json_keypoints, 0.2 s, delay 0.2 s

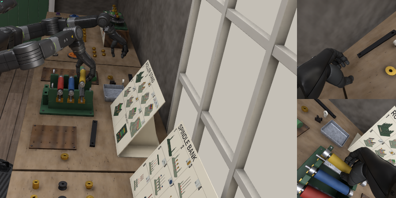R 520 90 143, -20 -7 -98, 93 30 -21, 21, tips 16 30 124, 22 66 125, 4 65 125, -13 64 122, -27 63 109. L 621 548 108, 0 0 -100, -98 -22 0, 35, tips 15 -22 125, 21 -72 126, 4 -72 125, -13 -73 122, -28 -74 109. Base. Camera 869 -1571 918, -1 90 -45, 98 9 15
{"right": {"points": [544.6, 98.1, 260.7, 501.4, 84.2, 147.8, 539.1, 96.2, 139.2], "thumb": [16.2, 29.9, 123.7], "index": [21.6, 65.8, 125.1], "middle": [4.1, 65.0, 125.1], "ring": [-12.5, 64.0, 122.1], "little": [-27.2, 63.3, 109.3]}, "left": {"points": [622.0, 548.2, 228.0, 594.4, 542.2, 108.1, 648.4, 554.5, 107.9], "thumb": [15.0, -21.8, 124.6], "index": [21.0, -72.0, 125.7], "middle": [3.6, -72.2, 125.4], "ring": [-13.0, -72.9, 121.6], "little": [-27.7, -74.0, 109.0]}, "base": [0.0, 0.0, 0.000]}

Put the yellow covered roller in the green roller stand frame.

{"right": {"points": [544.9, 98.1, 253.1, 509.6, 87.0, 138.2, 533.1, 94.5, 133.0], "thumb": [14.6, 57.0, 112.7], "index": [20.8, 49.2, 119.3], "middle": [4.2, 57.5, 122.1], "ring": [-11.9, 57.9, 120.1]}, "left": {"points": [621.5, 546.7, 229.8, 594.1, 540.8, 109.9, 647.8, 552.9, 109.7], "thumb": [15.1, -21.2, 124.8], "index": [20.9, -72.3, 125.7], "middle": [3.6, -72.3, 125.3], "ring": [-13.0, -73.3, 121.5], "little": [-27.8, -74.2, 109.0]}, "base": [0.1, -0.1, 0.000]}
